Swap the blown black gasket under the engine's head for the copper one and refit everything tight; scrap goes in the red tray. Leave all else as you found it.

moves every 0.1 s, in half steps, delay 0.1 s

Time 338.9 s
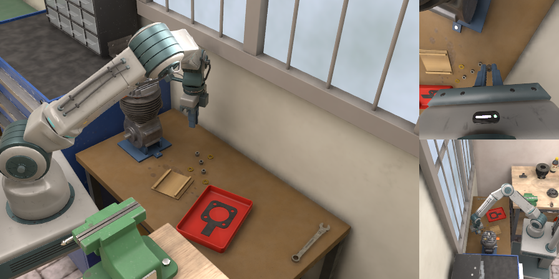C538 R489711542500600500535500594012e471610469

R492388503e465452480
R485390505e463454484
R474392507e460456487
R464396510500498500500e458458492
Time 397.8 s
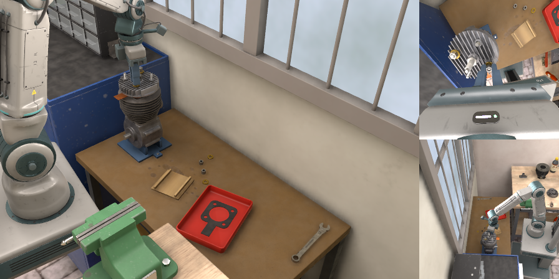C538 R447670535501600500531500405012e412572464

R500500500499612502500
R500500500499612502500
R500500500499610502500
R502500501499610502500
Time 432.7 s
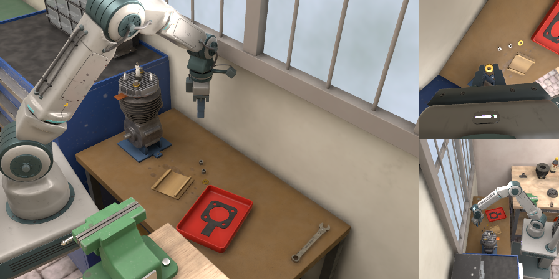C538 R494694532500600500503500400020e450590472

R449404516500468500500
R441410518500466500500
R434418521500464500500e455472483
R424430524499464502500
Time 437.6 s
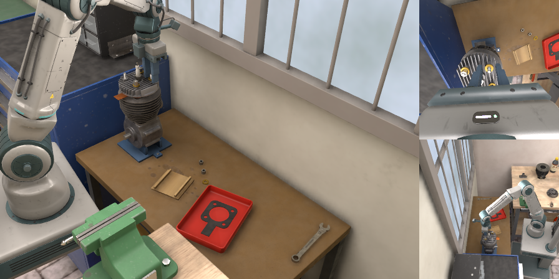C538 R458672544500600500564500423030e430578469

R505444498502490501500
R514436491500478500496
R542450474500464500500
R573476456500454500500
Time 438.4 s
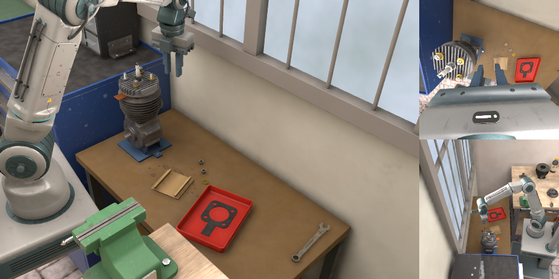C538 R477663532499600500591501459026e432577461

R570574459501442498500
R557586464501444498500
R544596474501446498500
R533602481501448498500
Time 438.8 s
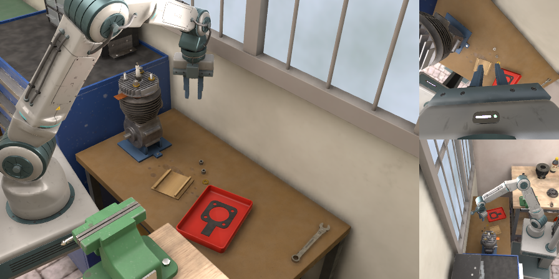C538 R490676525500600500600500494026e445584457

R523608485500452500500
R514608491500456500500
R508610497501460498500e559554504
R503610497501460498500
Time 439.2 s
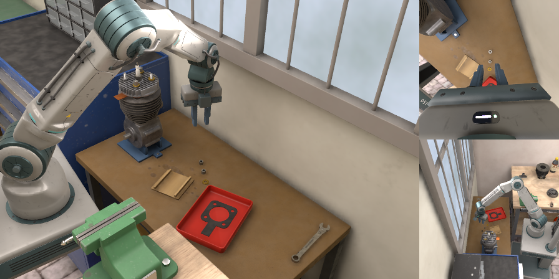C538 R495700521499600500595501532026e458593456

R501610498501460498500
R500606500500462500500
R497592501500468500500
R500570500501476498500
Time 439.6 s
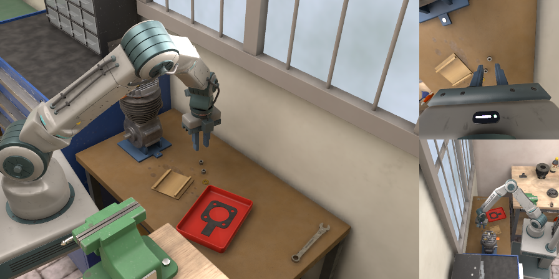C538 R496723521499600500582501557026e469605459

R500544500501488498500
R500524500
R500510500
R500504500
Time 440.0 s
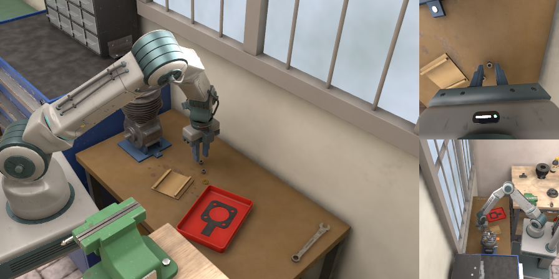C538 R496732521500600500578500563026e473612462

hold
hold
hold
R501510498
R503520497500498500500
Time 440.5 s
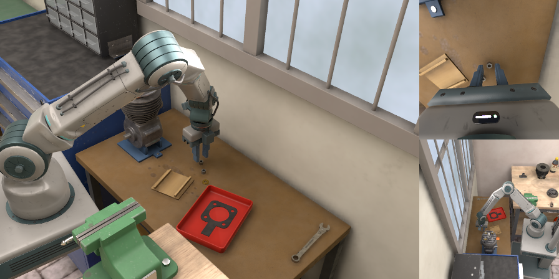C538 R496732521500600500578500563026e473612462

R503526499
R501524498
R500516500
hold
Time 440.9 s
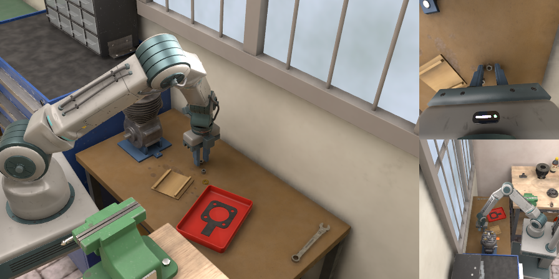C538 R496736521500600500577500564026e475614463

hold
R500498500500500500474
hold
hold
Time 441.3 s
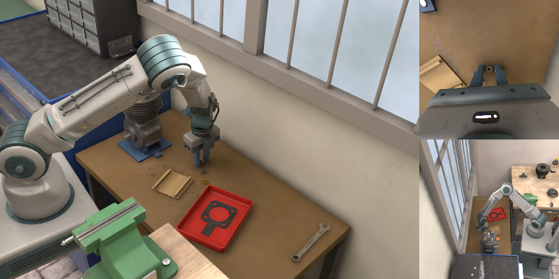C538 R496737521500600500577500564016e475615464

hold
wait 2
R500484500
R500466500500496500500
R498436499500484500500e486470469
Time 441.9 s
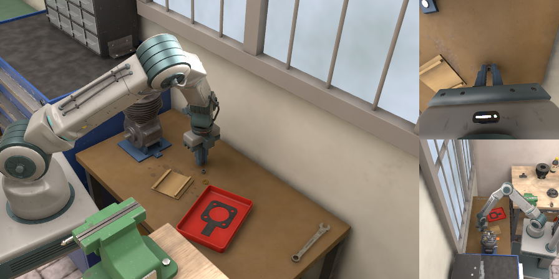C538 R496735521500600500577500564012e475614463

R498414499500472500500
R501396498500464500500
R500390500500460500500
R497388501500458500500
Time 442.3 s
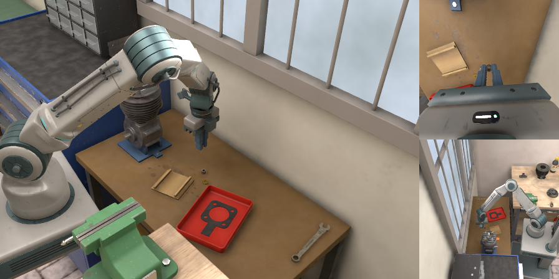C538 R496717521500600500563500578012e470607456

R497388501500458500500
R492390503500458500500
R486390508502456501500e472472472
R477392515500452500500
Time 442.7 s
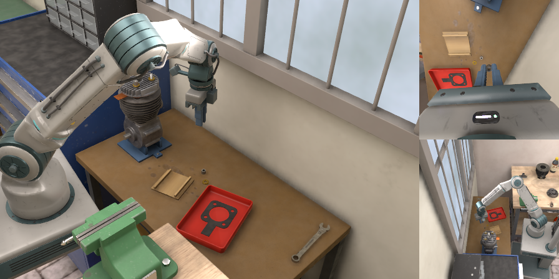C538 R495694521500600500537500593012e463598450

R469396520500450500500
R455402528500446500500
R444412534499444502500
R432426542500442500500
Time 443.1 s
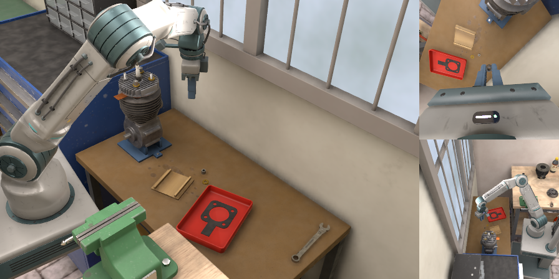C538 R489675525500600500506500600012e457592446

R421442549500442500500
R411458553500444500500
R410472555500448500500e502502533
R413494552500452500500
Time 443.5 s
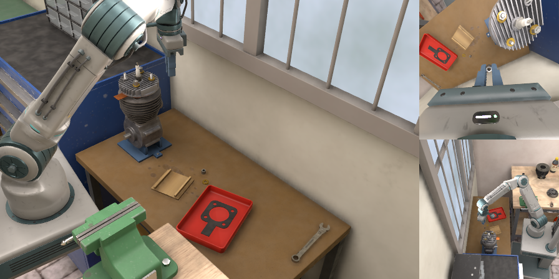C538 R473662535500600500466500594012e454589450

R424510546501458503500
R450522530501470503500
R480526514500482500500
R497520503500492500500
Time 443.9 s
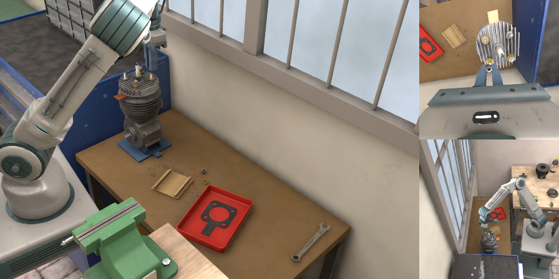C538 R458664544500600500439500579012e456591457

R500510500
hold
hold
hold
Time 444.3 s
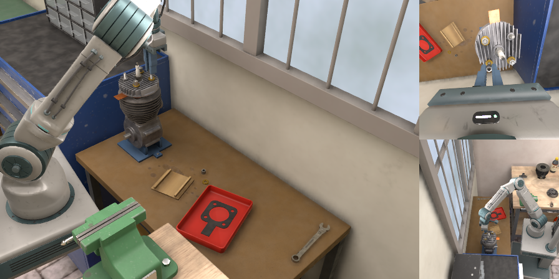C538 R458666544500600500437500578012e457592458

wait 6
R500502500
R502504501
R502508501
R502510501
R500510500
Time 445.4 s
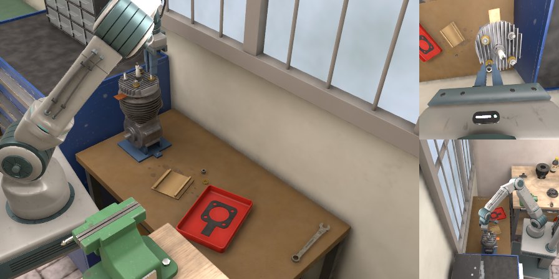C538 R458667545500600500437500578012e457593458

R500510500
R500512500
R500512500
R500512500
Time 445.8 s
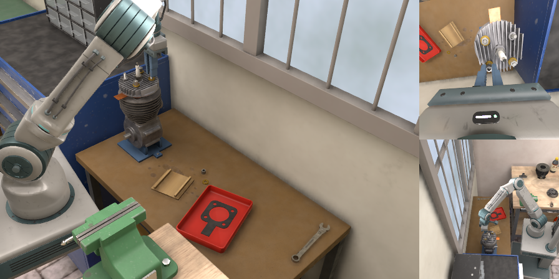C538 R458669545500600500437500578012e458593458

hold
R500500500
hold
hold
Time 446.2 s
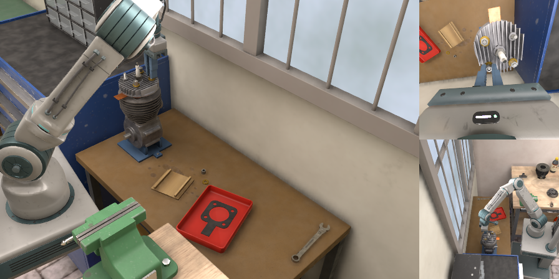C538 R458670545500600500437500578012e458593459

hold
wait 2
R503500499500546500500
R503502499500592500500
R503502499500614500500
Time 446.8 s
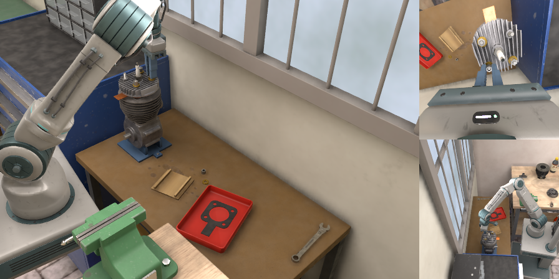C538 R458670545500600500454500589012e456592459

R503502499498616499500
R503502499498616499500e451470515
R502502501498616499500
R502502501500616500500
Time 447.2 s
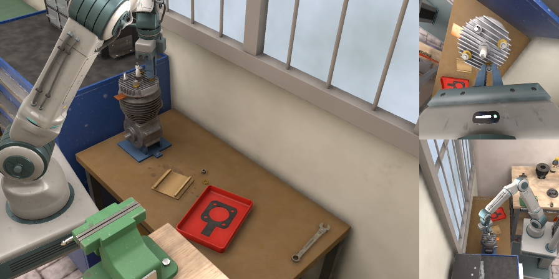C538 R458670544500600500533500594012e446585461

R502502501500616500500
R502502501499616502500
R502502501499616502500
R502502501499616502500e473490515
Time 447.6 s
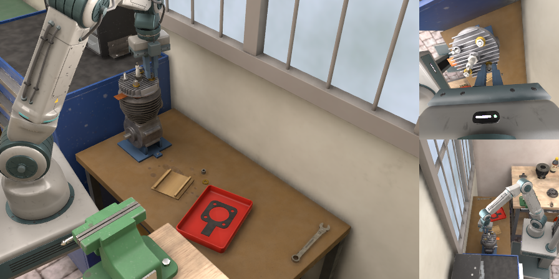C538 R458670544500600501591500540012e436580464

R502502501497616501500
R501502503497616501500
R501502503499616502500
R501502503499616502500
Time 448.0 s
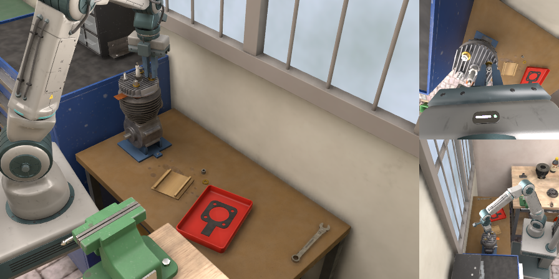C538 R458670544500600500592500461012e430578467

R503502503499616502500
R503502503499616502500
R503502503499616502500e490498509
R503502503499616502500
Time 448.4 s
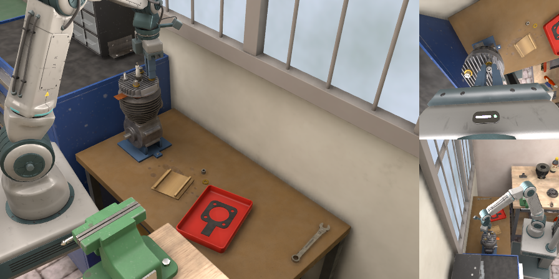C538 R457670544500600500534500406012e425576470

R503502503500614500500
R503502503500614500500
R503502503500616500500
R504502501500616500500
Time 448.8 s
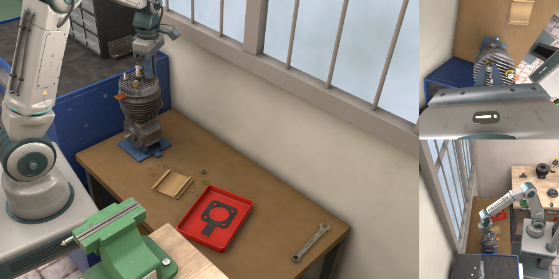C538 R457670544500600500456500410012e422576472

R504502501499616502500
R504502501499616502500
R504502501499608502510
R504502501500570500500
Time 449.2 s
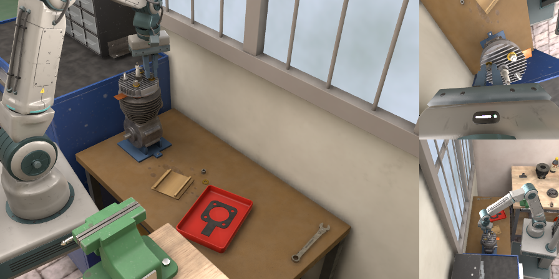C538 R458670545500600500404500471012e419576474

R504502501500528500500
hold
R498500499500492500500
R500500500500454500500e511502494
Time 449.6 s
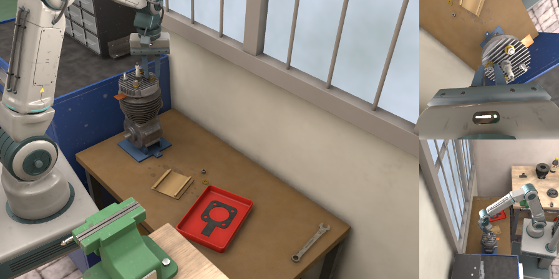C538 R458670545500600500400500492022e419576474

R500500500500412500500
R501500498500390500500
R500500500501384498500
R500500500501384498500
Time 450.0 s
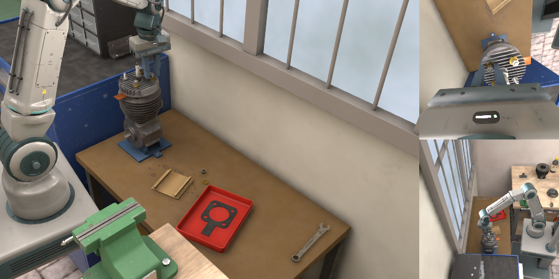C538 R458670545500600500422500437022e421576473

R500500500500382500500
R500500500500382500500
R500500500500384500500e520504488
R501500498501384498500
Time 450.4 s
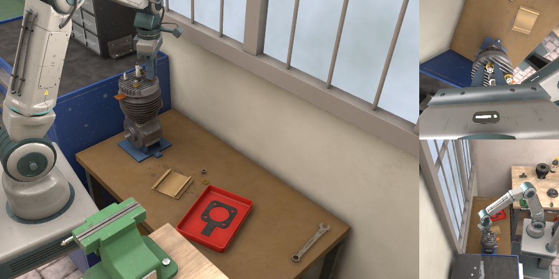C538 R458670545500600500494500400022e423576472

R501500498500384500500
R498500499500384500500
R498500499500384500500
R501500498502382501500e525506486
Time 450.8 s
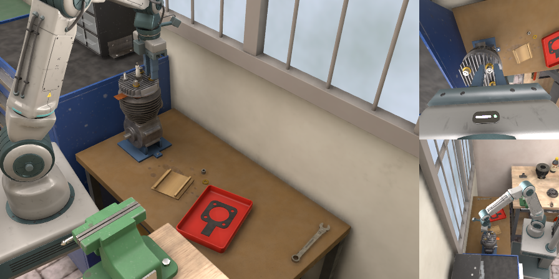C538 R458670545500600500569500427022e427577470

R500500500502382501500
R500500500501384498500
R500500500501384498500e529510486
R498498499501384498500
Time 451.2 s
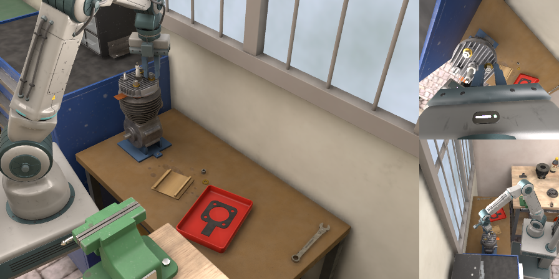C538 R458670545500600500600500501022e432578467

R503500499500384500500
R501500498500384500500
R500500500500384500500e543520483
R500500500503384499500
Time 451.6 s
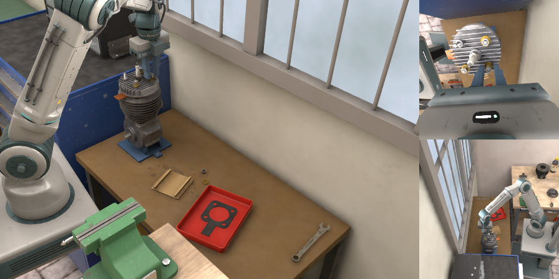C538 R458670545500600500567500574022e439581464

R500500500503384499500
R498500499500384500500
R499498497500384500500e555534485
R501500498500384500500
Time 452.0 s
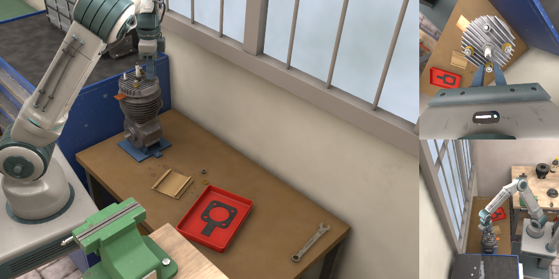C538 R458670544500600500492500600022e448586461

R501500498501390498500
R499500502501428498500
hold
R500500500
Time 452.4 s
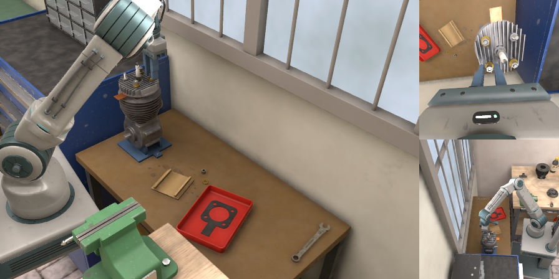C538 R458670545501600500435500576022e457593458

R500500500499500502478
hold
R501500498
hold
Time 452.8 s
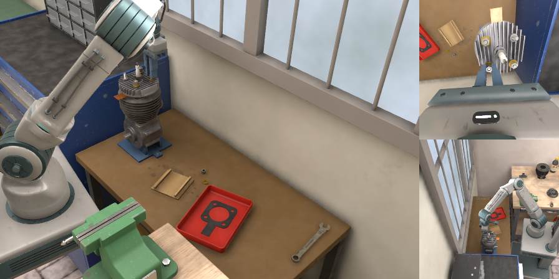C538 R458670545500600500435500576012e458593459

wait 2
R501500498500546500500
R501500498500592500500
R501500498500616500500e449464510
R500500500500618500500
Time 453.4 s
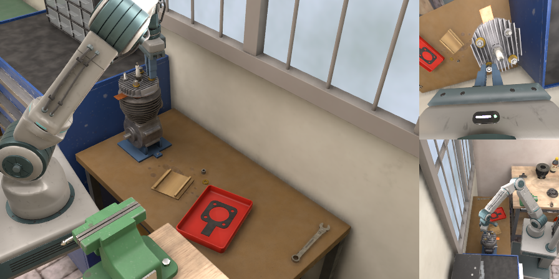C538 R458670545500600500460500592012e453590459

R500500500500618500500
R500502500499616502500
R500502500499616502500
R502502501499616502500e461480517
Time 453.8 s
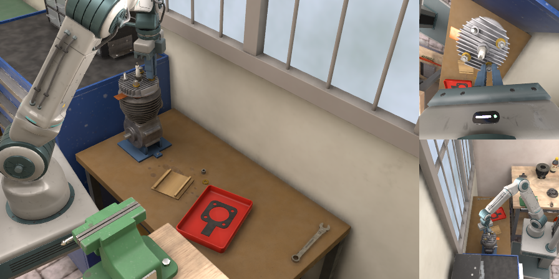C538 R458670544500600501540499592012e443583462

R502502501497616501500
R502502501499616502500
R502502501499618502500
R502502501499618502500e475492514
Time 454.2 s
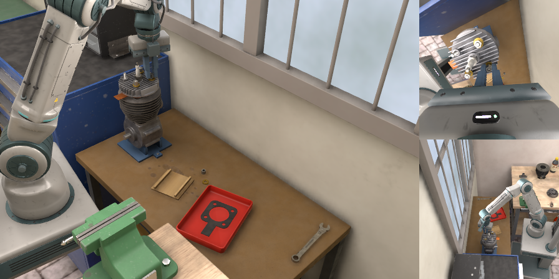C538 R458670544500600500594500533012e435579465

R502502501499616502500
R502502501499616502500
R504502501499616502500
R504502501499616502500
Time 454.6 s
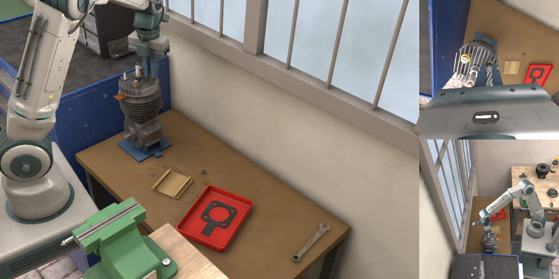C538 R458670544500600500588500453012e429577468

R504502501499616502500
R504502501499616502500
R504502501499618502500e491500507
R504502501499618502500
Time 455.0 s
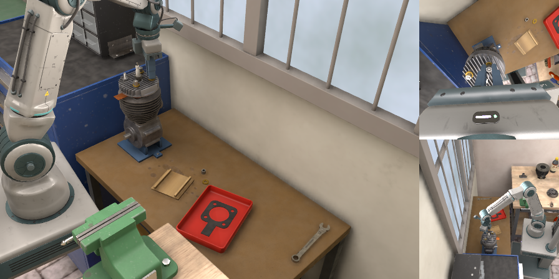C538 R458670544500600500526500404012e424576471

R504502501499616502500
R504502501500616500500
R504502501500616500500
R504502500499616502500
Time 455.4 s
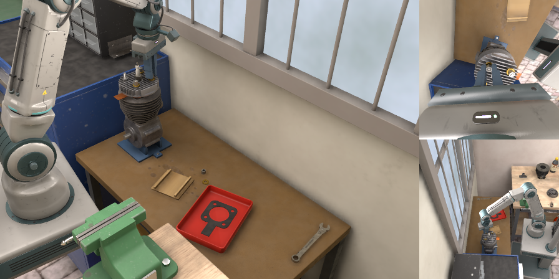C538 R458670544500600500447500415012e422576472

R504502500499616502500
R504502500499610502510
R504502500500572500500
hold
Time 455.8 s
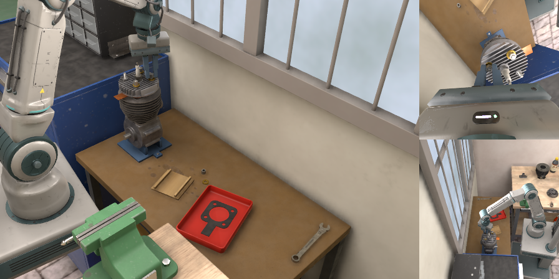C538 R458670544500600501402500480022e419576474

R498500499
R498500499498492499500
R500500500500456500500
R499500502500416500500
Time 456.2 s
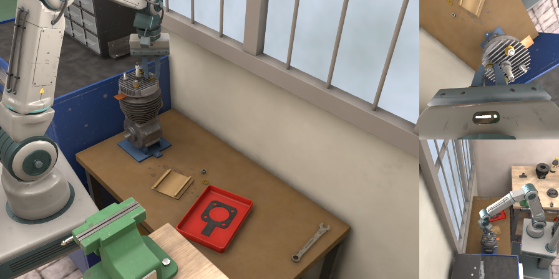C538 R458670544500600500400500491022e419576474

R500500500500394500500e517502489
R500500500501390498500
R501500498501390498500
R498500499500390500500
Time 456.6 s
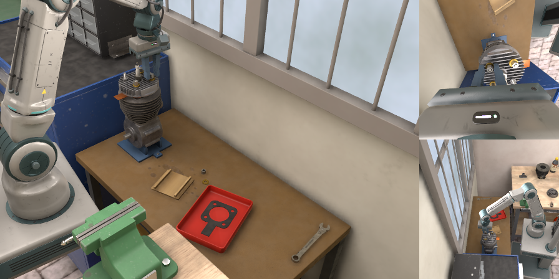C538 R458670544500600500427500432022e421576472

R500500500500390500500
R502500501500390500500
R500500500500390500500
R500500500501390498500e520504488
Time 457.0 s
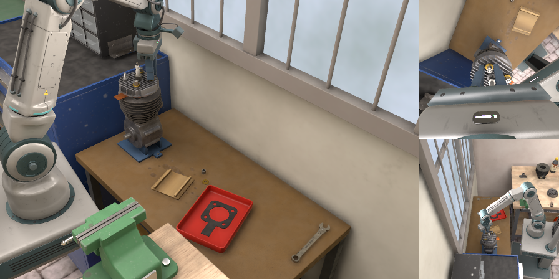C538 R458670544500600500496500400022e424576471

R500500500503390499500
R501500498500390500500
R498500499500390500500
R500500500500390500500
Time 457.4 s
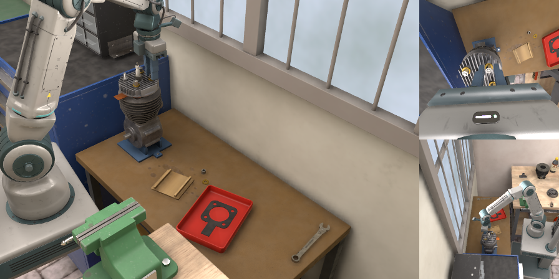C538 R458670544500600500567500426022e427577469

R501500498501390498500
R500500500501390498500e528508487
R498500499500390500500
R500498500500390500500
